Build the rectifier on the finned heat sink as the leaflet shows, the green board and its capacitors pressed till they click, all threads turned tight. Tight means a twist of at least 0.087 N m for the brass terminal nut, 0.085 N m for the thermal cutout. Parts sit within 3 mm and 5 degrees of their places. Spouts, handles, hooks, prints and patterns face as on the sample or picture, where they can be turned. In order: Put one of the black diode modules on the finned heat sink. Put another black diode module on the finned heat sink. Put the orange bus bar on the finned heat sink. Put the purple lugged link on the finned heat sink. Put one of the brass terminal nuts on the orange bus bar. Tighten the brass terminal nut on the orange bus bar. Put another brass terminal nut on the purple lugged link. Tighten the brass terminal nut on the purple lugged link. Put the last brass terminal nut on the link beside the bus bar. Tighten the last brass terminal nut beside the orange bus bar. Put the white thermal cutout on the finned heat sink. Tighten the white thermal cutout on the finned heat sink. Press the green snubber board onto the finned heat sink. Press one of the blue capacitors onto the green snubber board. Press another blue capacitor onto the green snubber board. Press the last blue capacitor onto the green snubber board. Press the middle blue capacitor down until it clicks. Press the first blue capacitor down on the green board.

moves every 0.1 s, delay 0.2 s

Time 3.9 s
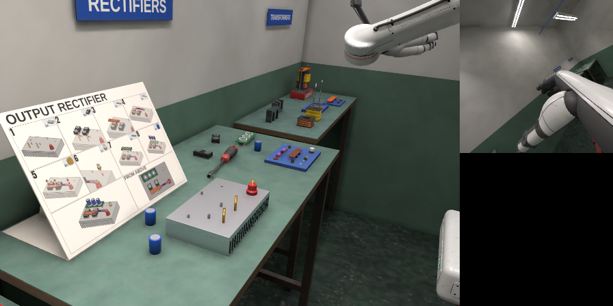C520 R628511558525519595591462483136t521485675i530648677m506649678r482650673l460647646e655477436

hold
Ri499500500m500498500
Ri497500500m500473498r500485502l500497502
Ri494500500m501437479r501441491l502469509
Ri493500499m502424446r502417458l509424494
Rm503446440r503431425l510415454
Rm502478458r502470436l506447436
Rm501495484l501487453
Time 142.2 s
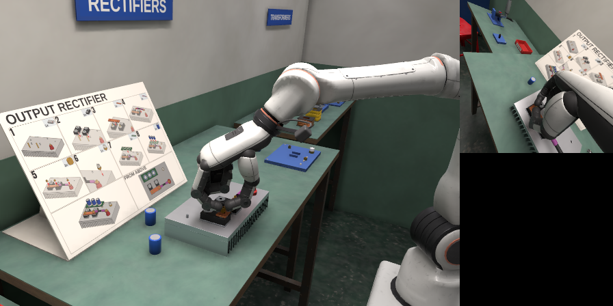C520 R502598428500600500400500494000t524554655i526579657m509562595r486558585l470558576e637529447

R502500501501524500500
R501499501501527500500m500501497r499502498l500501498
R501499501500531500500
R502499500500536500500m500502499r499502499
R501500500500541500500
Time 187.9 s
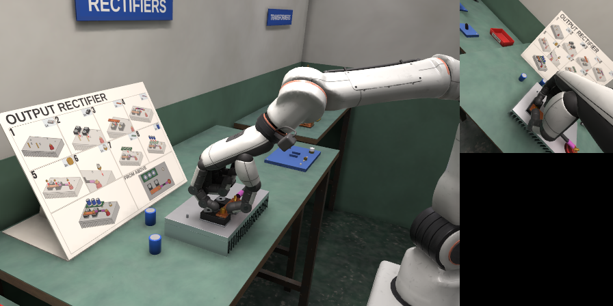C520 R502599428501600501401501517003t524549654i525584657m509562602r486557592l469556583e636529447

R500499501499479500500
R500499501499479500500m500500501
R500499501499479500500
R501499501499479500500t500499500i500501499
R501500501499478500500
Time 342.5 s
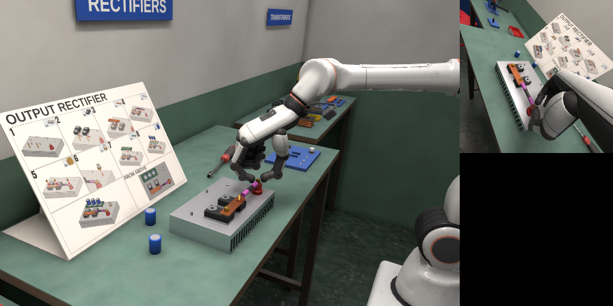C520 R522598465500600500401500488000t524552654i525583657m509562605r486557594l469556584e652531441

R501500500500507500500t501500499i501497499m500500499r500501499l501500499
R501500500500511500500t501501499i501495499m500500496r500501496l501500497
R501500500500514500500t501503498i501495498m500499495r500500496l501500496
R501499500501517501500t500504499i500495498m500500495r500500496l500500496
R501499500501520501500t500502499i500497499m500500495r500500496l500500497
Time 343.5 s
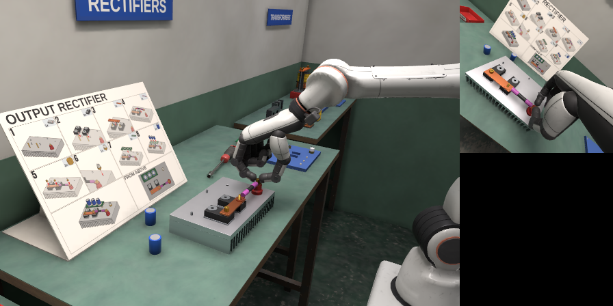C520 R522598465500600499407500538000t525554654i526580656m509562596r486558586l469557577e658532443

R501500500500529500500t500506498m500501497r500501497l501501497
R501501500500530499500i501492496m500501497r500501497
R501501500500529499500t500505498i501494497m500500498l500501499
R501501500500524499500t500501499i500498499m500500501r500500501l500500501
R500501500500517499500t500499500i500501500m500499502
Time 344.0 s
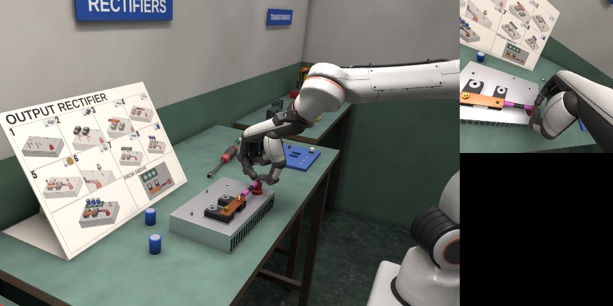C520 R523598465499600499438500579000t525554654i526580657m509564591r486559581l470558573e653531448

R500501500500504499500t500498500
R501500500501490499500t501498500i500503500m500500501
R501500501500480499500t501497500i500503500
R501500501500474499500m500500501r500499501l500499501
R501499501500472500500t500498501m500499506r500499503l500499502
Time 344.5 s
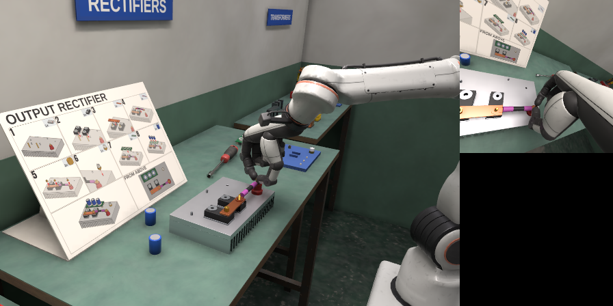C520 R523598465500600500446500584000t525552654i526582657m509563593r486559583l469558574e648530448

R501499501500471501500m500499508l501496505
R500498501500473501500t499499501m499500508r499501506
R500498501500476501500m500499505r499501506l501498504
R500499501499479501500m500500503
R501500501499480501500m500500503r500500503l501500502
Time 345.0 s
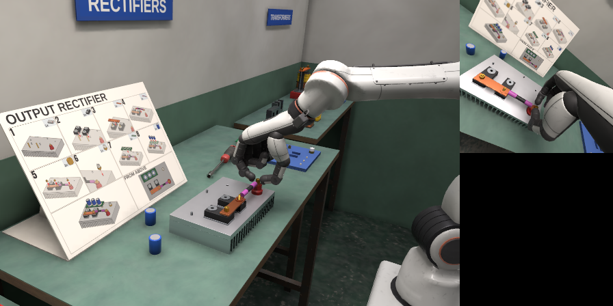C520 R522598465501600501412501548002t525550655i526584657m509562601r486558588l470554580e656532446

R501499500500481501500l501500502
R501499500500482500500t500498500i499502500r500499502
R500499501499482500500r500499502l500501502
R500499501499482500500
R500499501499483501500
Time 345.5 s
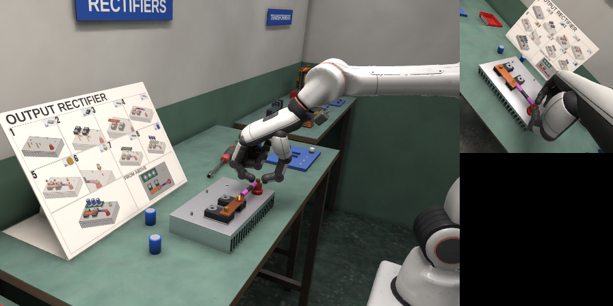C520 R523598465501600501401501513003t524549655i525585657m509562605r486558592l470554583e657532442

R500499500499485501500
R500499500499489500500
R500500501500492500500
hold
hold
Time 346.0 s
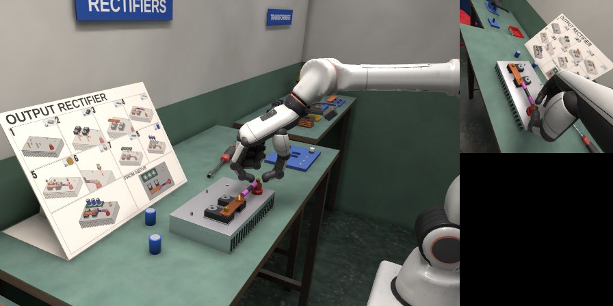C520 R522598465500600500401500486005t524548655i525586657m509562605r486557594l470555584e652531441

hold
R501499500499499500500t501506500i501495500
R501499501500498500500
R500500501500500500500t500505500i500500499
R501500500500502500500t500503500
R501500500500504500500t500499499i500498499
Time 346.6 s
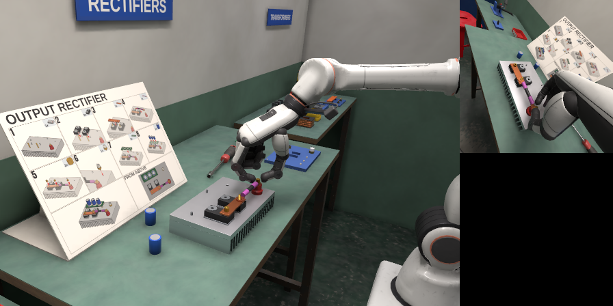C520 R522598466500600500402500483000t525552655i526583657m509562605r486557594l470555584e651531441

R500500500500507500500t500501498i501494499m500500498r500500498l501501499
R500500500500511500500m500500496r500500496l501501497
R501500500500515500500m500500495r500500496l501501496
R501500500500518500500t500502499i500497499m500500496r500500496
R501500500500520500500m500500496r500501496l500501497
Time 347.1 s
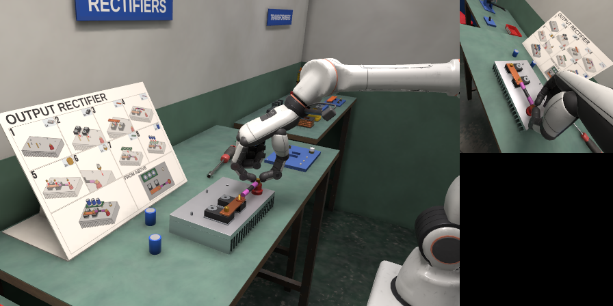C520 R522598466500600500400500494000t525553654i526580656m509562603r486558592l470556583e653531441

R501500500501521500500t500503500i500497499m500500497
R501500500501521500500t501503499i501496498m500500497r500501497l500501497
R501500500500522500500t501504499m500501497r500501497
R501500500500524500500t501505498i501494497m500501496r500501497l500501497
R501500500501526500500m500501496r500501497
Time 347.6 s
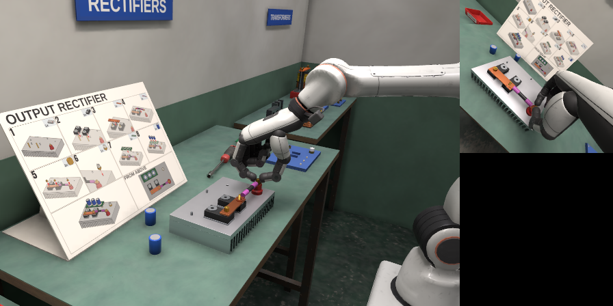C520 R522598466500600500405500530000t524554654i526580656m509562597r486558586l470557578e657532443

R501500500501528500500t501506498i501493497m500500497r499501497l500501497
R501500500500529500500m500500497r499501497
R500500500500528499500t500505498i501495497r500501498
R500501500500524499500t500501499i500498499m500500501r500500501l500500501
R500501500500517499500t500499500i500501500
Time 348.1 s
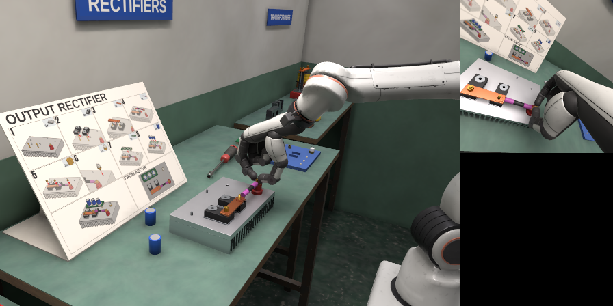C520 R523598465499600499431500572000t525554654i526580656m509563591r486560581l469559574e654531447

R500501500501503499500i500502500r500499502
R500501501501490499500t501498500i500503500
R501500501500481499500t501497500
R501500501500475499500t500497500
R501499501500472500500i500501500m500500503r500500502l501499502
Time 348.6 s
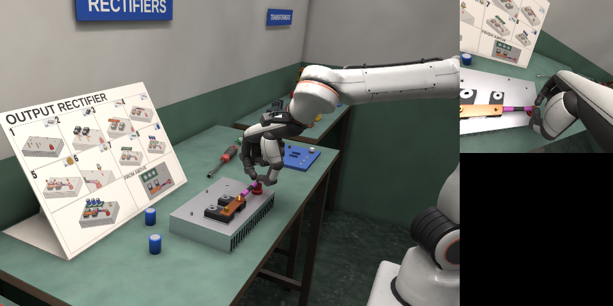C520 R523598465500600500445500584000t524553654i526581656m509563592r486559583l468559575e649530448

R501499501499472500500m500499507r500501505l501498504
R501499501499474501500t500499501m500500508r500500505l500499503
R500498501500477501500m500499507r500500505l501497505
R500498501500479501500m500499505l501498504
R500499501499480501500m499499504r500500503l501498504
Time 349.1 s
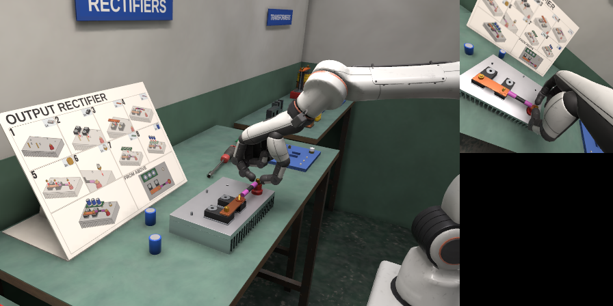C520 R523599465501600500413501549002t525550654i526583656m509562599r486559587l469557578e657532445

R501500501499481501500m499500503r500499502l501500503
R501500501500481501500t500499500i499502500r500499502
R500499500500481501500r500499502
R500499500499482500500r500499502
R500500500499483500500t500499500
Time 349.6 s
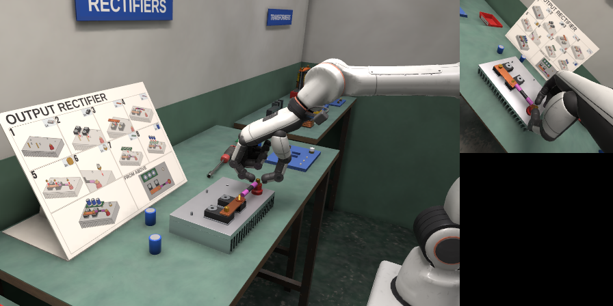C520 R522598466501600501401500513002t525549655i526584656m509561605r486558592l470555584e656532442

R500500501499485500500
R500499501499488500500
R500500500499492500500
R501499500500496500500
Ri501500500
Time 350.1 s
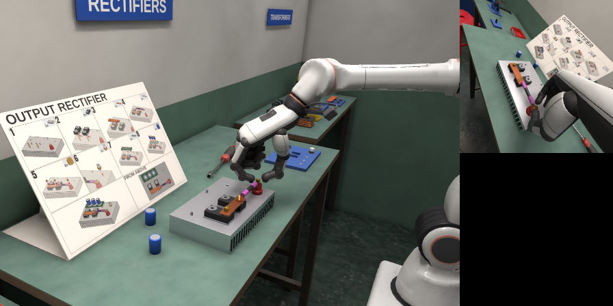C520 R522598466500600500401500483004t525548655i525585656m509562605r486557594l470555584e651531441

hold
hold
hold
R501500500500499500500t500505500i499500500
R501499500500498500500
hold
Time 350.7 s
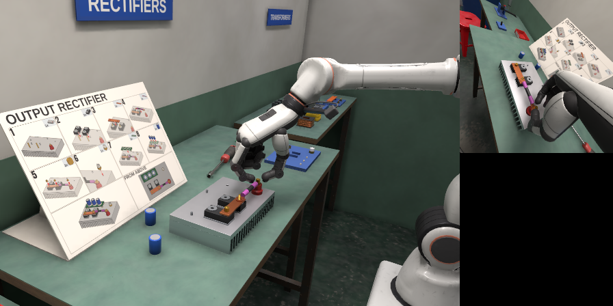C520 R522598466500600500402500480004t525548655i526586657m508562605r486557594l470555584e650531441

R501500500500502500500t500503500
R501500500500505500500t500503500
R501499500500507500500
R501499500500510500500t500498500i500499500
R500499500500514500500t500500499i500497499m500500499r500500499l500501499
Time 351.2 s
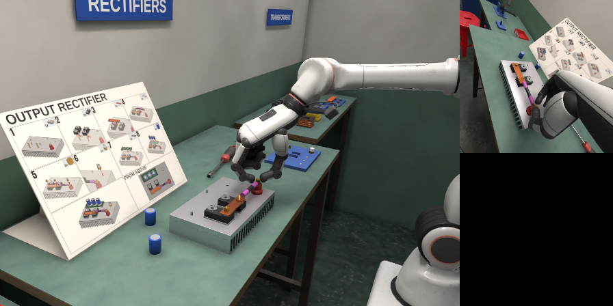C520 R522598466500600500402500481000t525554655i525586657m508562605r486557594l470555584e651531441

R500500501500517500500t500502498i500495498m500500496r500500496l500501497
R501500500500518501500t500504498m500500495l501500496
R501499500500519501500t500502499m500500495r500500496l501501496
R501499500501519500500t500502500i500499500m500500496r500501496l500501497
R500500500501519500500t501503499i500498500m500501496l500501498
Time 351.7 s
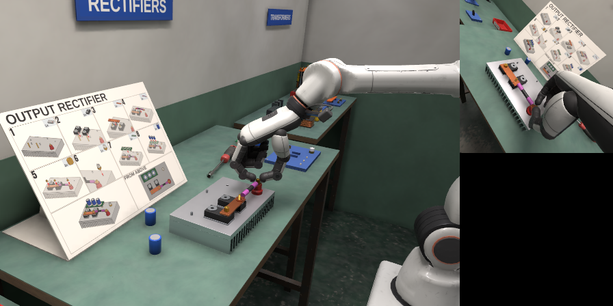C520 R523598466500600499400500508000t524554654i526582655m509561601r486557591l470556581e656532441

R500500500500520500500m500501497r499501497l500501498
R501500500500521500500t501505498i501497499m500501497r499501497l500501497
R500500500501522500500t501506498i501496498m500501497r500501497
R500500500501525499500i501495498m500501497r500501497l500501497
R500500501500528499500t502507497m500501497r500501497
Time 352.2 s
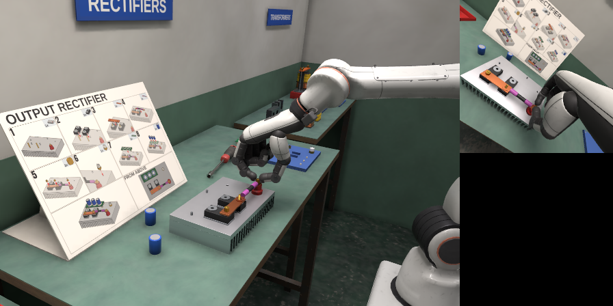C520 R523598465500600499410500544000t524555654i526581656m509563595r486558585l469558577e658532444

R500500501500529500500i501494498m500500497r500501497l500501498
R500500500500529500500t501506497i500496498
R499501500500523499500t500502499i500499499m500500501r500500501l500500501
R499501500500516498500t500499500i500501500m500500502
R500500501500503498500i500502500
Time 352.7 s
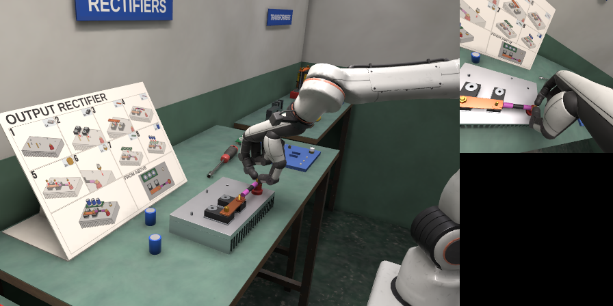C520 R523598465498600499443500582000t524555655i526580656m509563590r486560581l469559573e650530448

R500500501500490499500t501498500i500503500
R501500501500480499500t500498500i500502500
R501500501500474499500t500498500
R501500501500472500500t500497500m500499505r500499503l501498503
R501499501500471501500i499500501m500499508r500500505l501498505
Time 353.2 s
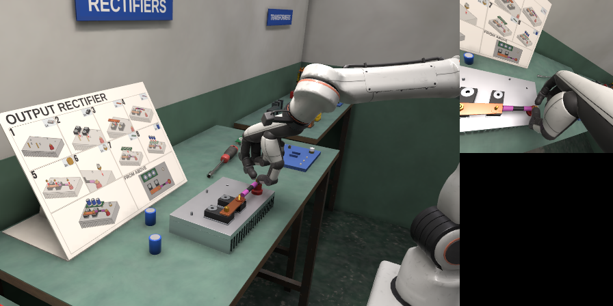C520 R523598465500600500442500581000t524553655i526583656m509563592r486559583l469559575e649530448

R501499501500473501500i499501501m500500508r500500505l500500504
R501499501500477501500m500500503r499501505l500501504
R501499500499479501500m500500503r499500503l500500502
R501499500499480501500m500500503r500500503l500500502
R500500501500481500500t501500500r500499502l501499502
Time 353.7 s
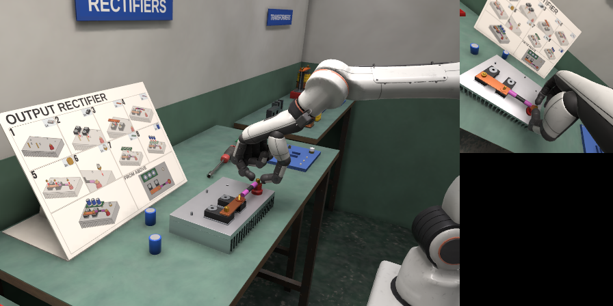C520 R523598466501600501410501544002t524550655i525584657m509562600r486559589l469558580e657532445

R500500501500482500500t501498500i500501500m500500503r500499502
R500500500499482500500r500499502
R501499500499482500500m500500502l501499501
R500499501499483501500r500499501
R500499501499485501500l501499501
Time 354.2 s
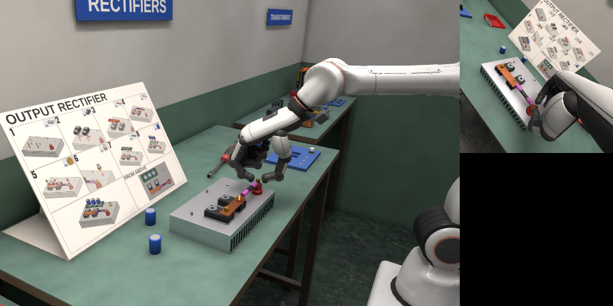C520 R522598465501600501400501509004t525548655i525586657m509562604r486558592l469557583e656532442

R501500500499489500500
R501500500500493500500l500500501
R500500501500497500500
hold
hold
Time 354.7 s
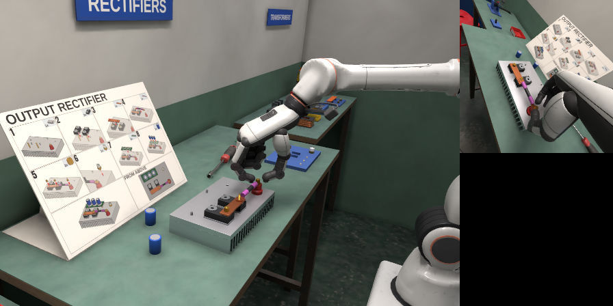C520 R522598465500600501401500485005t525547655i525586657m509562605r486557594l470555584e652531441

R501499500
hold
hold
R501499500500499500500t500503500i500497500
R501499499500498500500t500505500i501495500
Ri501494500
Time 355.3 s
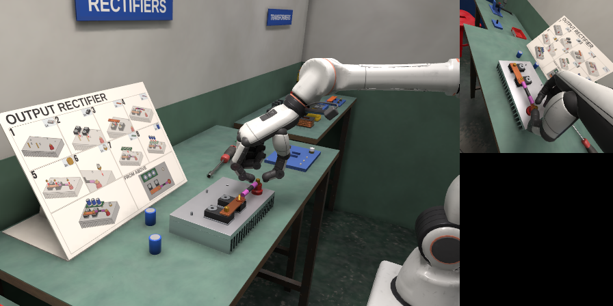C520 R522598466500600500401500484005t525548655i525586657m509562605r486557594l469556585e652531441

R501500500499501500500t500504500i500500499
R501501500499504500500
R501501500500507500500t500503500
R501499499500510500500t500499500
R501499500500513500500t500500499i500497499m500500499l501500499
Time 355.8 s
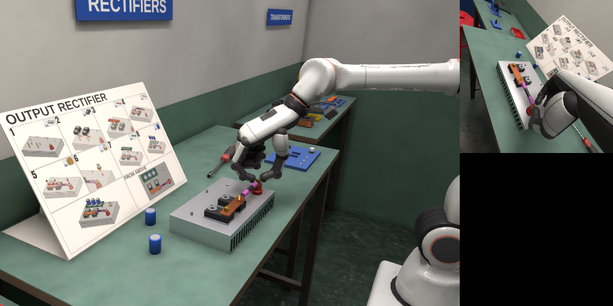C520 R522598465500600500401500487000t525553655i525584657m509562605r486557594l469556585e652531441

R501500500501516500500t501503498i501495498m500500496r500501496l501501497
R501500501501518500500t500506497i501493497m500499495r500500496l501501496
R501499500500518500500t501506497i501494497m500500495r500500496l501501496
R500499500500518500500i501495498m500500495r500500496l501501496
R500499501501519500500m500500496r500500496
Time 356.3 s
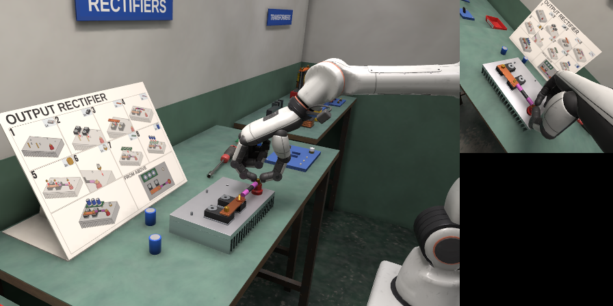C520 R523598465500600500401500515000t525555654i526581655m509562601r486557590l470557581e656532441

R501499500501519500500m500500496r500501496l500501497
R501500500500520500500t501506497i501495498m500500496r500501496l500501497
R501500500500522500500i501494498m500500496r500501496l500501497
R501500500500525500500m500500496r500501496l500501497
R501500500500527500500
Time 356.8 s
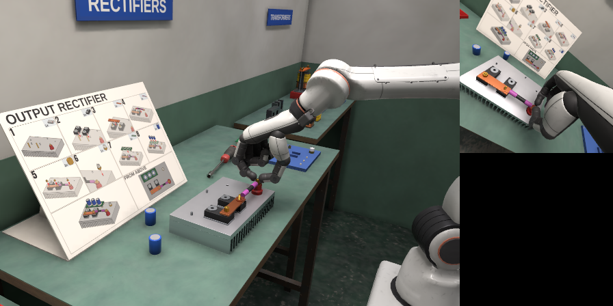C520 R523598465500600499413500549000t525555654i527581656m509562594r486558584l470558576e658532445

R501500500500527499500m500501497r499502498l500501498
R501500500500528499500t500505498i500496498m500501499
R500500500500523499500t500502499i500498499r500500501l500500501
R500500500500515499500t500499500i500501500m500499502
R501500501500502499500t500498500i500502500
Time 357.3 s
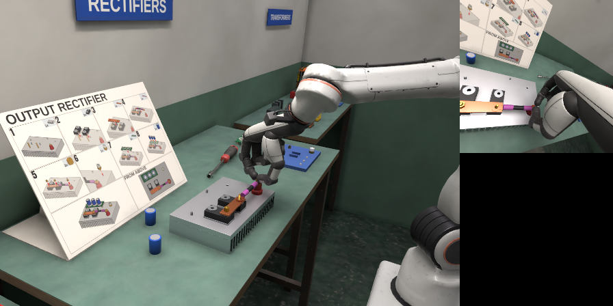C520 R523598465499600500448500585000t525555654i526581656m509563590r486560580l469560573e650530448

R501500501500490500500t500497500i500503500
R501500501500480500500t500496500i500502500m500500502r500499502l501499501
R501500500500474500500m500500507r500500504l500500503
R500499501500471500500i499501500m500500509r500499505l501497506
R500498501500471500500t500499501m500500509r500500505l500499505
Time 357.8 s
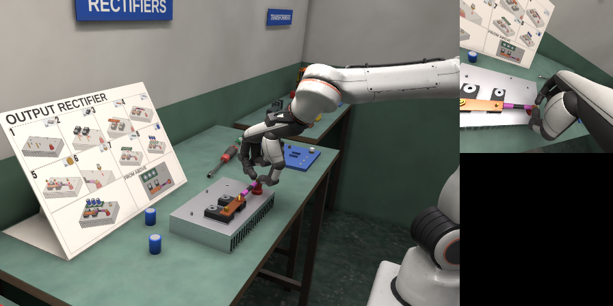C520 R523598465501600500438500579000t525551654i526583656m509562593r486558583l469559575e650530448

R500498501500473501500m499500506r499501505
R501499500499476501500r499501504l500500502
R501499501499479501500m500500503r500500503l501500502
R500499501500480501500i500499500r500499502
R500499501500481501500r500499502l501499502
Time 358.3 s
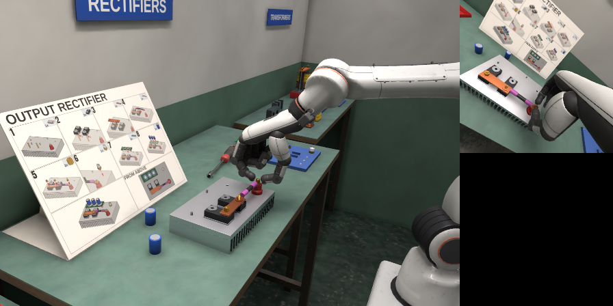C520 R523598465502600500408501540002t525550655i525585656m509561604r485559591l469557581e657532445

R500500501499481501500t500498500i500501500
R501500501499481501500r500499502
R501499500499482501500r500499501l500499501
R500499500499484500500
R499500501500486500500
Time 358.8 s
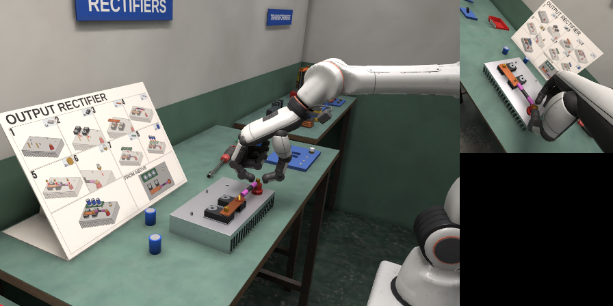C520 R523598465500600501400500505004t524548655i525586656m509561605r486557594l470556584e656532441

R500499501500489500500
R501499500499492500500
R501500500499496500500
hold
hold
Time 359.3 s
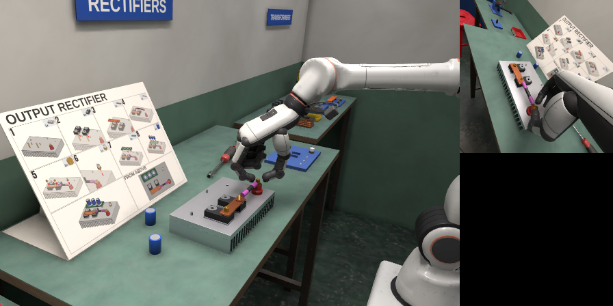C520 R522598465500600500401500484004t524548655i525586656m509561605r486557594l469555584e652531441

R500500500500499500500t500504500
Rt500506500
hold
R500500500500501500500t500504500
R500500501500504500500t500503500
R501500501500508500500t500499499i500499500l501500500
